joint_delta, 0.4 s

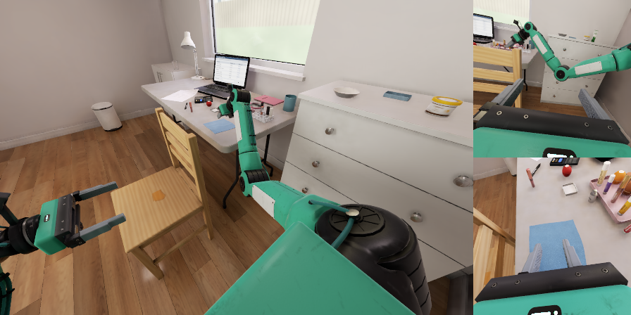R joints 55 17 19 75 12 -84 161, 809 -530 821, 76 -6 -65, -7 -100 0, 41. L joints 30 20 -18 118 -81 70 -39, 496 22 852, -3 -100 -8, -100 3 -2, 110. Torso joints 375. Camera 121 -56 1178, 60 -50 -62, -64 -77 0

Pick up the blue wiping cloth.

R507476529448467550473500
